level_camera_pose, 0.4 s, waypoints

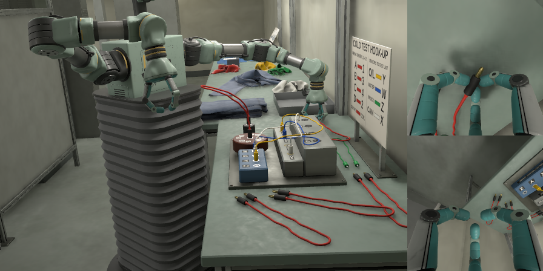R -120 284 1179, 15 97 -21, 99 -13 11, 22, tips 0 -19 133, 17 10 133, -17 9 133. L 476 552 1891, -1 100 0, 58 0 81, 16, tips 0 16 130, 16 -9 131, -12 -6 130. Base. Camera 561, -2 29 96, 100 8 0
R470571545515597479599487511022t500500500i500500500m500500500 L619638723499600500558500581016t500500500i500500500m500500500 B500500500

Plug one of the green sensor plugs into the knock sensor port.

R470571545515597479599487511023t500501500m501500500 L619640723500600500559500581022t500504500i503498500m496498500
